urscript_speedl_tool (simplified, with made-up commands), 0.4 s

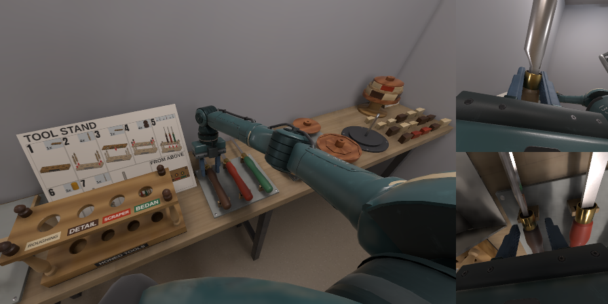R -66 524 477, 1 96 -27, 90 11 41, 46. L -439 19 50, 55 -32 77, 81 -1 -59, 26. Base. Head -25 42. Camera 525, 0 67 74, 100 0 0

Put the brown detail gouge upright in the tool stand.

right: speedl(in_tool([-0.002, 0.002, 0.000, 0.00, 0.00, 0.00]), a=5)
right: rq_move(249)
left: speedl(in_tool([0.000, 0.000, 0.000, 0.00, 0.00, 0.00]), a=5)
left: rq_move(255)
set_base([0.000, 0.000, 0.000])
set_head([0.00, 0.00])
